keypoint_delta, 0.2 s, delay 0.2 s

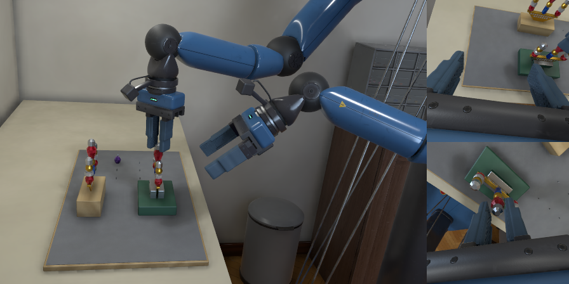R -89 355 884, 0 100 0, -87 0 48, 23. L 26 323 752, -76 64 -9, -12 0 99, 94. Camera 514, 3 36 93, 100 -9 0

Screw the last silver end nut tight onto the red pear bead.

R501492501
